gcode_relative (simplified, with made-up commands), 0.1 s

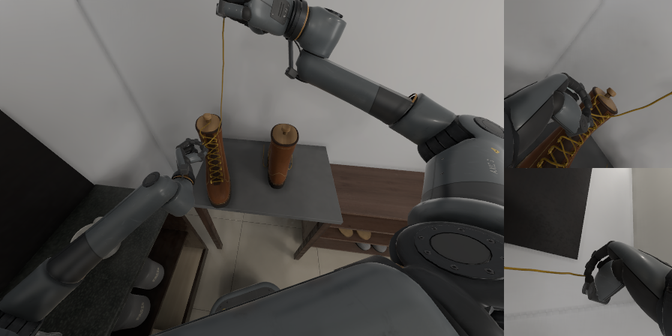R 589 -86 580, 69 72 3, -65 61 46, 0, tips 18 41 107, 24 51 109, 6 45 65, -13 42 58. L 601 28 231, 63 -76 -13, -77 -63 -10, 0, tips 17 -40 108, 24 -51 109, 6 -45 65, -13 -42 58. Base. Camera 124 -20 630, 62 -17 -76, -27 -96 0

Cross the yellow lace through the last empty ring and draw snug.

T1 G91 G1 X0.2 Y0.1 Z2.8
T2 G91 G1 X3.5 Y-3.2 Z5.0 A-0.2 B-0.4 C1.5 S0.0
